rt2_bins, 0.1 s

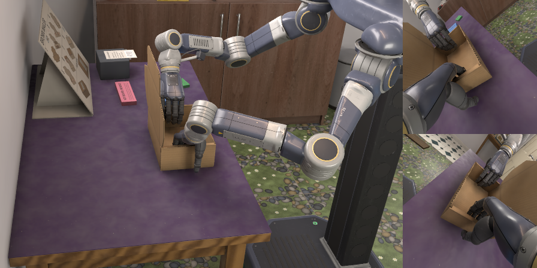R 538 -114 43, 0 0 -100, 3 100 0, 40, tips 15 19 124, 21 74 125, 4 74 125, -13 75 122, -27 77 109. L 528 129 28, -2 1 -100, -4 100 1, 46, tips 15 -19 124, 21 -74 125, 4 -86 126, -13 -75 122, -27 -77 109. Base. Camera 834 1360 876, -22 -83 -51, -97 21 7

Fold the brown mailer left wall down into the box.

0 128 128 139 128 128 128 148 128 128 128 128 128 128 128 128 128 128 128 128 128 128 128 128 128 139 128 128 128 136 128 128 128 128 128 128 128 130 128 128 128 128 128 128 128 128 128 128
